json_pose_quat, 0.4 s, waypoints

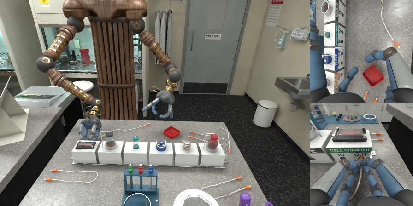R 765 -24 48, 87 -3 -49, -37 -70 -61, 3, tips 0 -10 178, 12 0 179, 3 13 181, -15 -3 181. L 616 416 160, 36 -37 -86, -74 -67 -2, 35, tips 0 27 163, 146 0 157, 0 -28 162, -146 0 157. Base. Camera 1661 394 812, -88 0 -47, -1 100 2
{"right": {"position": [0.765, -0.024, 0.048], "rotation": [0.184, -0.793, 0.343, -0.469], "gripper": 0.003, "thumb": [0.000, -0.010, 0.178], "index": [0.012, 0.000, 0.179], "middle": [0.003, 0.013, 0.181], "ring": [-0.015, -0.003, 0.181]}, "left": {"position": [0.616, 0.416, 0.160], "rotation": [0.101, 0.880, -0.393, 0.248], "gripper": 0.035, "thumb": [0.000, 0.027, 0.163], "index": [0.146, 0.000, 0.157], "middle": [0.000, -0.028, 0.162], "ring": [-0.146, 0.000, 0.157]}, "base": [0.000, 0.000, 0.000]}

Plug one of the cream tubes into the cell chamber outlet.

{"right": {"position": [0.764, -0.023, 0.047], "rotation": [0.184, -0.794, 0.343, -0.467], "gripper": 0.000, "thumb": [0.000, -0.003, 0.174], "index": [-0.002, 0.000, 0.171], "middle": [0.000, -0.004, 0.172], "ring": [0.003, 0.000, 0.172]}, "left": {"index": [0.146, 0.000, 0.158]}}
